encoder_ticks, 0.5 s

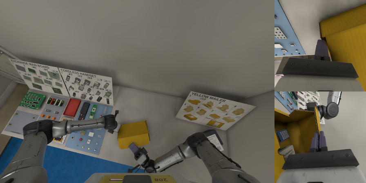R joints 20 20 -125 96 -93 -81 19, 131 33 182, 74 67 10, -11 -2 99, 2. L joints 34 41 -95 108 46 -68 55, 235 165 90, -20 -4 -98, -35 -93 11, 0. Torso joints 597. Base. Head 0 69. Camera 216 0 921, 36 0 -93, 0 -100 0
2280,2273,627,3145,987,1125,2262,2,2436,2517,966,3280,2573,1269,2675,0,597,0,0,2048,2048,2829

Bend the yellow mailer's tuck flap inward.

2254,2211,643,2922,784,1019,2297,0,2433,2513,964,3272,2571,1271,2675,0,597,0,0,2048,2050,2828
